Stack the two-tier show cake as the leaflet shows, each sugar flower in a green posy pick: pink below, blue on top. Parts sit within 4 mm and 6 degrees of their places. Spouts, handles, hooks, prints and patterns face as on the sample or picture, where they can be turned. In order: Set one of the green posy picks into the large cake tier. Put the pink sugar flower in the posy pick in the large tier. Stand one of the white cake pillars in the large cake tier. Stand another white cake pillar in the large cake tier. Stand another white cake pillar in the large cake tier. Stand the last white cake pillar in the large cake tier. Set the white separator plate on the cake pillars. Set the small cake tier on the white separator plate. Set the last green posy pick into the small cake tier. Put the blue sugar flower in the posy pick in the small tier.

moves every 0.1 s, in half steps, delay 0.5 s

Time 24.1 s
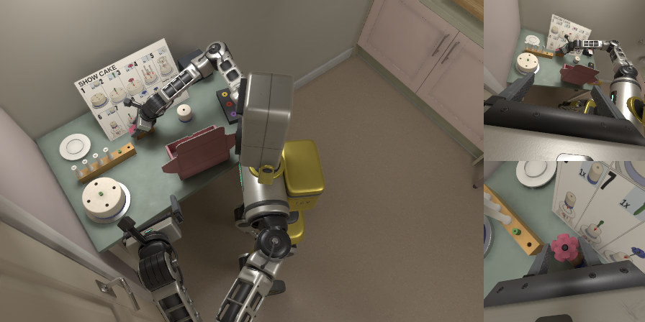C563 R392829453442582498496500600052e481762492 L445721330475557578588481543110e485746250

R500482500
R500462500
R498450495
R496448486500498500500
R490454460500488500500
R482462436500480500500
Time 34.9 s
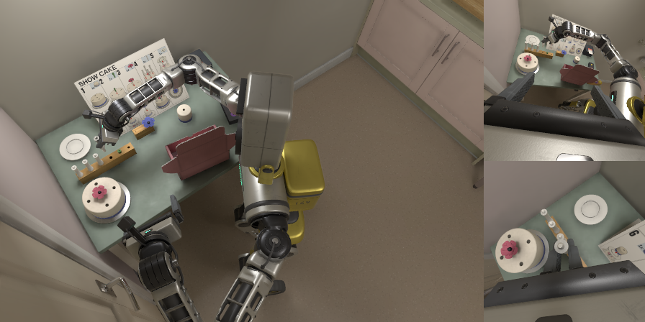C563 R370800420442581489480500598014e455761474 L445721329475557578588481543110e485746250

hold
B500500501
B500500510
B500500527
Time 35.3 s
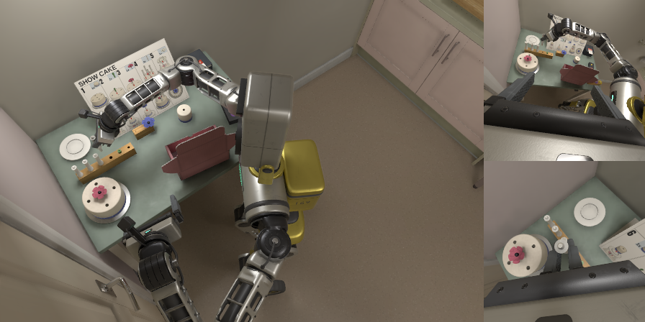C563 R369798418442581490482500598014e454760472 L445721330475557578588481543110e485746250

R499500497 B500500544
L502500496 B500500557
R500500496 L502500496 B500500562
B500500560
B500500551
L499500502 B500500537
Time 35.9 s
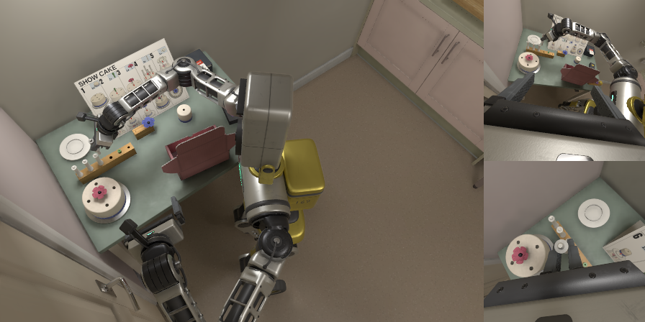C563 R366798410443581487477500597014e446760467 L447721325470557576586481547110e494746247

R498500504 B500500519
R500500504
R500500504 L498500504
hold
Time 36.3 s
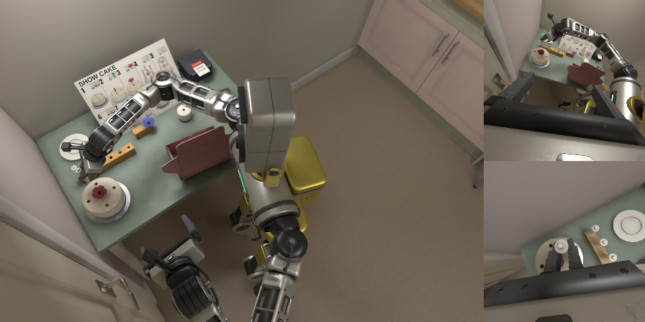C563 R362798380446581477460500592014e431760450 L457721311457557570576481562110e517746243

hold
hold
hold
R485500503
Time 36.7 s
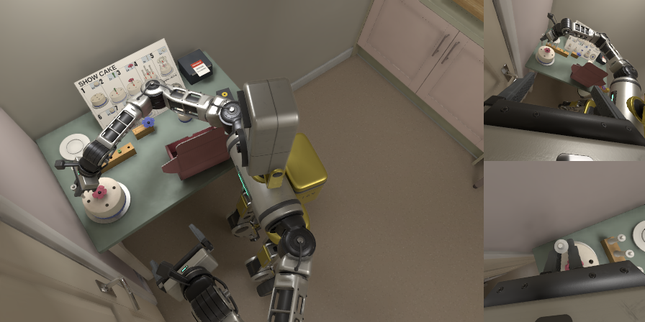C563 R362798372447581474455500589014e428760447 L460721308454557568573481566110e521746242

R470500504
R467512502
R472526501
R485530503
R495524502
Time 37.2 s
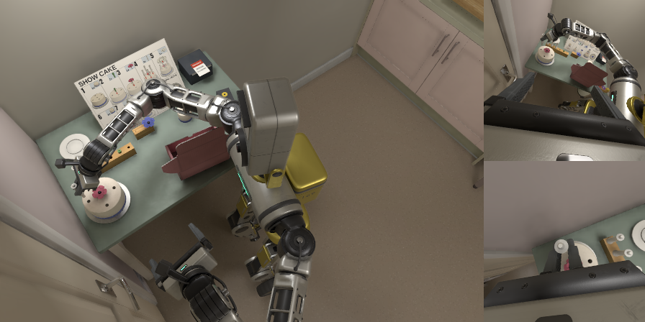C563 R361798372447581474455500590014e428760447 L460721308454557568573481566110e521746242

R500512500
hold
hold
hold
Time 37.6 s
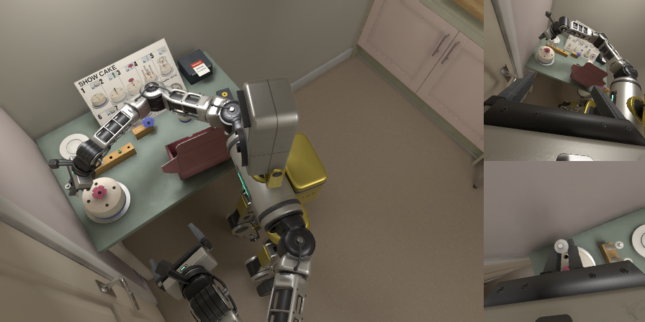C563 R355801373447581474455500590014e427762445 L460721308454557568573481566110e521746242

R500500500
hold
hold
R514504499
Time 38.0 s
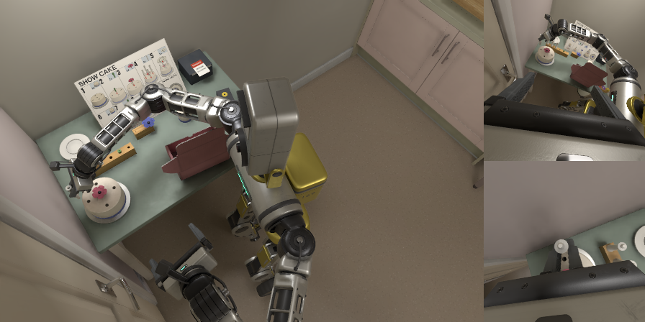C563 R355804373447581474455500590014e427762445 L460721308454557568573481566110e521746242

R530510496
R531512497
R526512498
R515514497
R505516498
R503516499
R500518500
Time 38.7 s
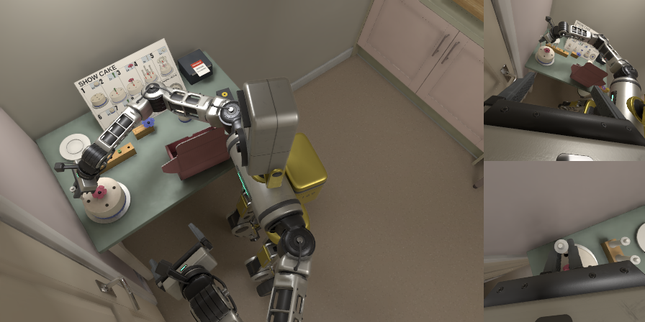C563 R359805372447581474455500590014e428763447 L460721308454557568573481566110e521746242

R500522500
R500530500
R500542500
R500546500
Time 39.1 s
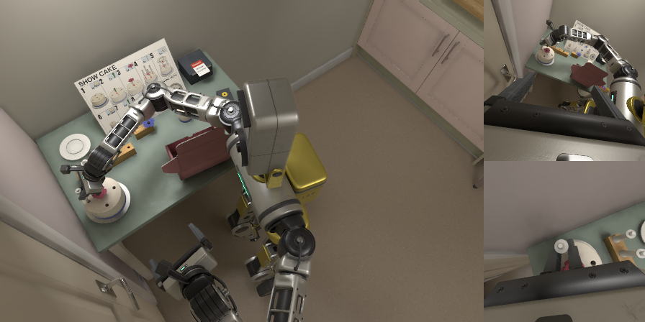C563 R362809372447581474455500590014e429764447 L460721308454557568573481566110e521746242

R500540500
R500532500
hold
R500516500500498496500
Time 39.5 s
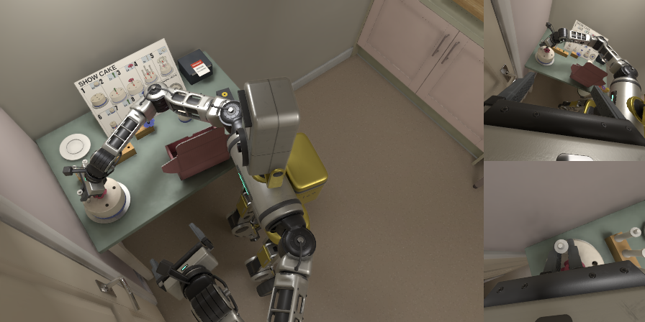C563 R362813372446580474455500590014e429766447 L460721308454557568573481566110e521746242

hold
R502516501501500498500
hold
hold
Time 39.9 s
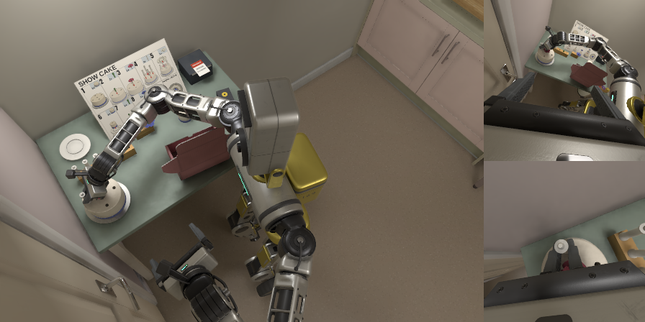C563 R362817372446580474455500590014e429768447 L460721308454557568573481566110e521746242

R500508500
R500502500501500498516
R500500500
hold
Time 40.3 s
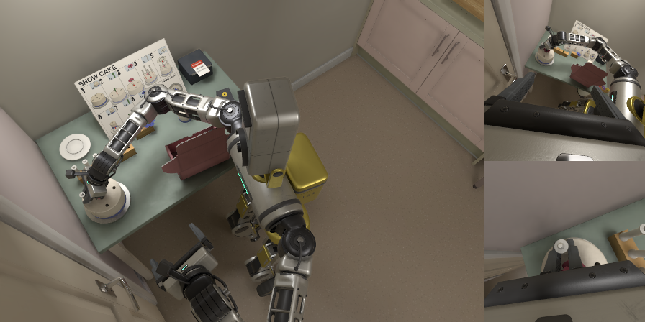C563 R362817372447580473455500589014e429768447 L460721308454557568573481566110e521746242

hold
R500494500
R500480500
R500462500
R500452500
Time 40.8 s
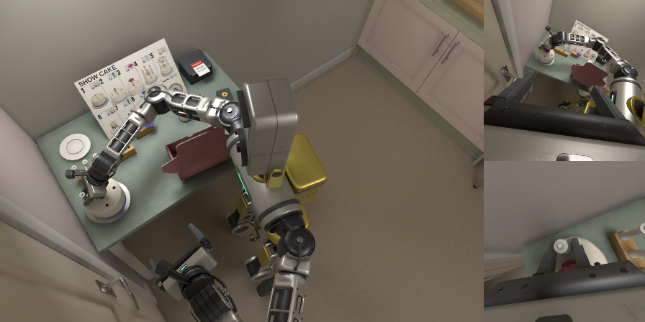C563 R362817372448581474455500589030e429768447 L460721308454557568573481566110e521746242

R500448500
R501446503
R501450510e500474509
R505466537501500498500
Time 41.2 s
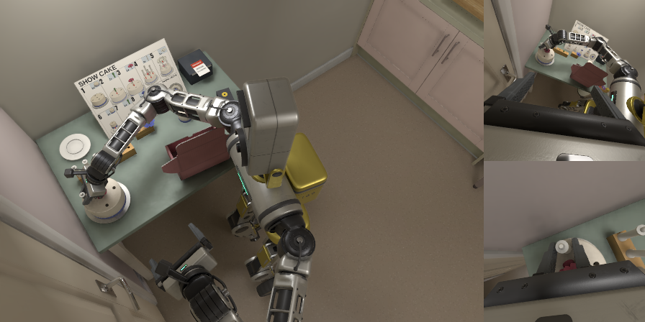C563 R362812372447581474455500589030e429766447 L460721308454557568573481566110e521746242

R509482567503502495500
R511494593502502492500
R509502605502502492500
R503512611504502493500
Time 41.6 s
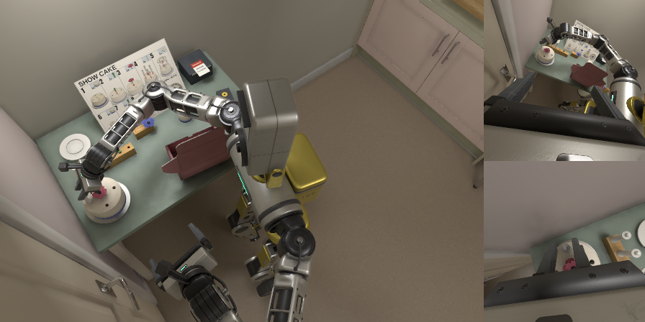C563 R362801373447581474455500589030e429761448 L460721308454557568573481566110e521746242

R496518607505502491500
R493522596505502491500
R492524582504502493500
R494526553
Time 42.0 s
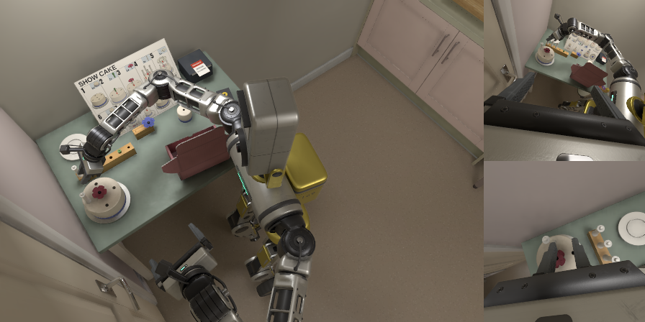C563 R364799391451584476456501590030e436759461 L460721308454557568573481566110e521746242

R496524528501502498500
R500516509
hold
hold
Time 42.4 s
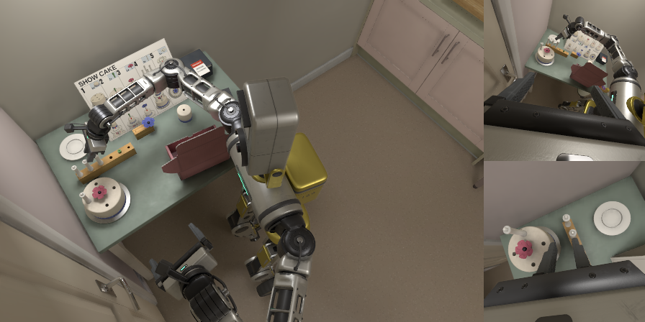C563 R363803412456587479457500590030e443758469 L460721308454557568573481566110e521746242

hold
hold
hold
hold
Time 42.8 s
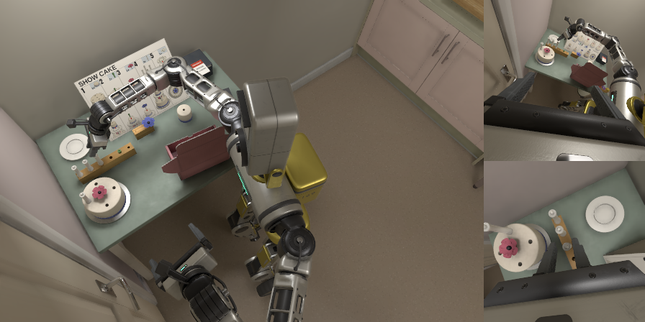C563 R363807415456587480458500591030e444759471 L460721308454557568573481566110e521746242

R500522500
R498544499
R498558499
R500560500
R502560501
R500556500e495508493
R500542500
R500526500
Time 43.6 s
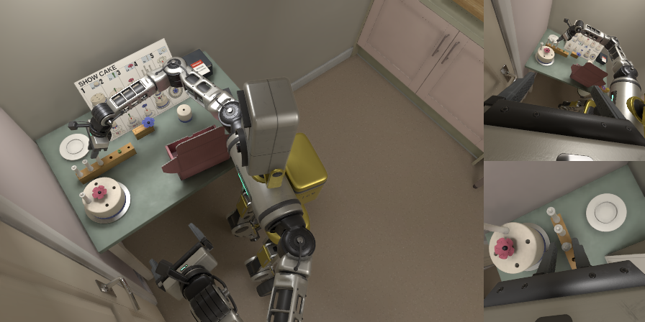C563 R362813415456587480458500591030e444761470 L460721308454557568573481566110e521746242

R502514501
R500504500
hold
R501500498500500500496
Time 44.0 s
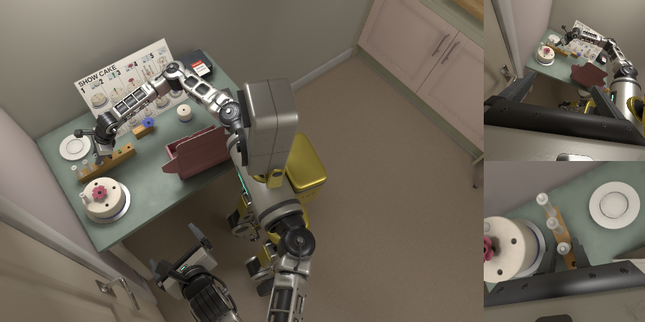C563 R362825415456588480458500591030e443763469 L460721308454557568573481566110e521745242

hold
R500500500500500500496
hold
R500498500500500500496
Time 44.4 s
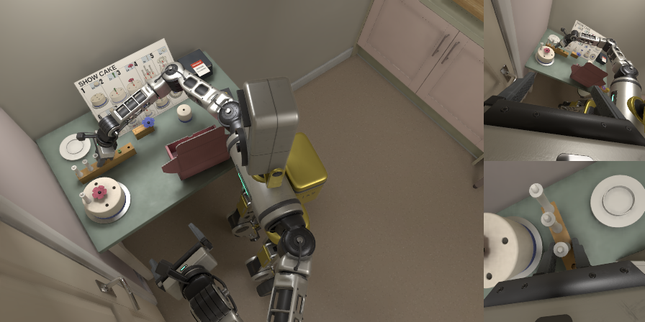C563 R362828415456587480458500591030e443764469 L460721308454557568573481566110e521745242

hold
R500500500500500500496
hold
R500500500500500500496
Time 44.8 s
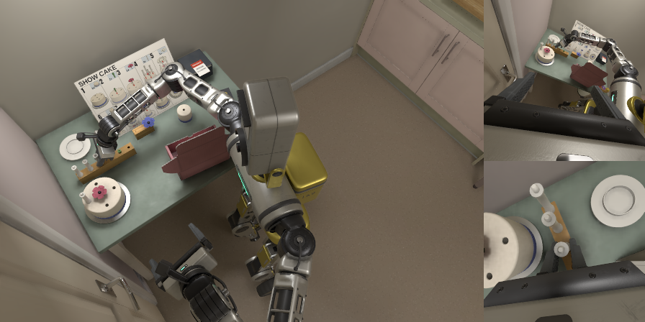C563 R362828415456587480458500591022e443764469 L460721308454557568573481566110e521745242

hold
R500500500500500500496
hold
hold
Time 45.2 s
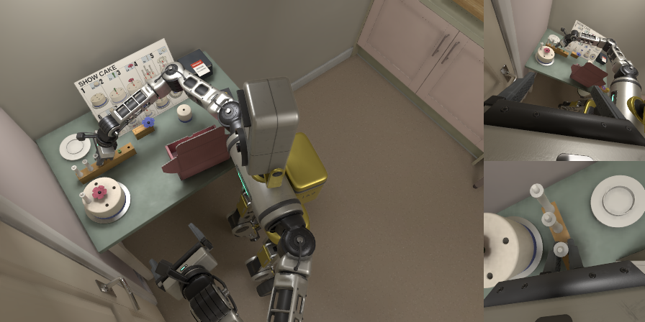C563 R362828415456587480458500591014e443764469 L460721308454557568573481566110e521745242

R500482500
R500464500
R500452500
R503450499
R511448488500498500500
R523448474500496500500
R541444458500492500500
R555444445500492500500
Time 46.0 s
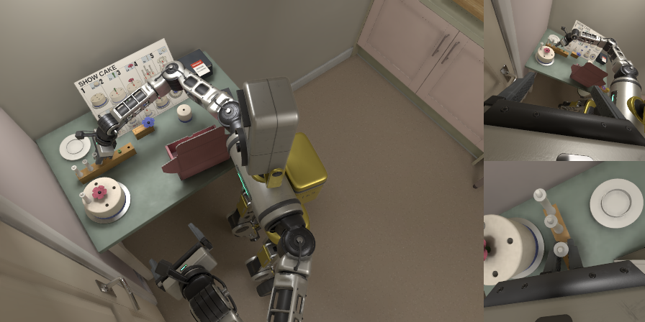C563 R363823415456587480458500591014e444762470 L460721308454557568573481566110e521745242

R564452437500490500500
R569468431501490498500
R565488435500490500500
R556506444500492500500
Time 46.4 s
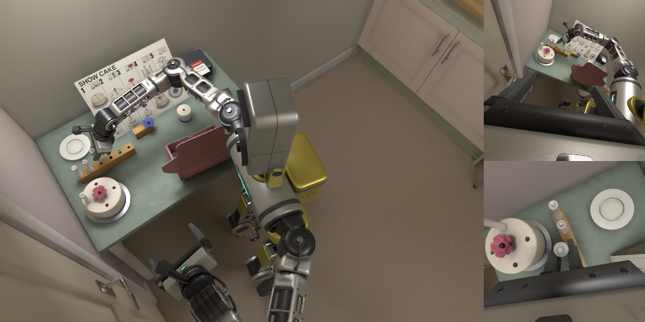C563 R366811411456587479456500590014e445759471 L460721308454557568573481566110e521745242

R538518464
R519520481498498499500
R507512492
hold
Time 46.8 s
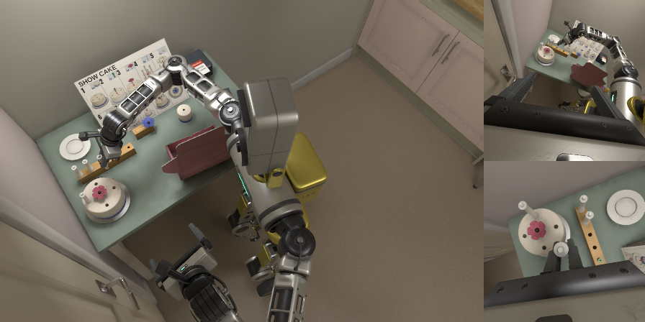C563 R380802397458587476450500587014e444758470 L460721308454557568573481566110e521745242

hold
hold
hold
hold
